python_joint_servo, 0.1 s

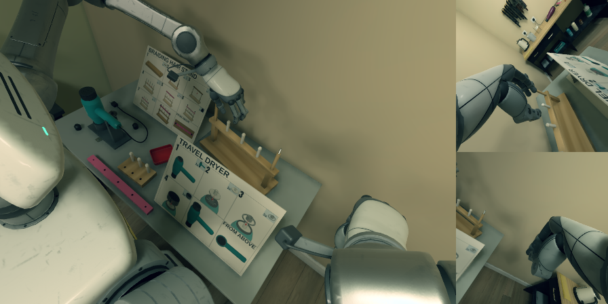R joints 149 127 -104 140 -90 84 -140, 366 -361 481, 23 -9 -97, 97 2 23, 0, tips 23 48 87, 19 51 134, 6 47 80, -10 43 71. L joints 109 66 -106 112 -47 24 128, 542 42 370, 27 -12 -95, -2 99 -13, 39, tips 14 -23 134, 26 -78 136, 7 -78 136, -11 -43 71. Torso joints 731. Base. Camera 102 -264 861, 52 34 -78, 66 -75 11
right.servo_j([2.607, 2.210, -1.819, 2.445, -1.579, 1.473, -2.445])
right.gripper.move(0.000)
right.move_thumb(0.023, 0.048, 0.087)
right.move_index(0.019, 0.051, 0.134)
right.move_middle(0.006, 0.047, 0.080)
right.move_ring(-0.010, 0.043, 0.071)
left.servo_j([1.896, 1.157, -1.857, 1.954, -0.819, 0.423, 2.227])
left.gripper.move(0.039)
left.move_thumb(0.014, -0.023, 0.134)
left.move_index(0.026, -0.078, 0.136)
left.move_middle(0.007, -0.078, 0.136)
left.move_ring(-0.011, -0.043, 0.071)
torso.move(0.731)
base.move(0.000, 0.000, 0.000)

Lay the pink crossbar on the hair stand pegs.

right.servo_j([2.607, 2.208, -1.820, 2.445, -1.580, 1.473, -2.444])
right.move_index(0.019, 0.051, 0.135)
right.move_ring(-0.011, 0.043, 0.072)
left.servo_j([1.834, 1.261, -1.800, 2.046, -0.818, 0.537, 2.055])
left.move_thumb(0.014, -0.022, 0.134)
left.move_ring(-0.011, -0.043, 0.072)
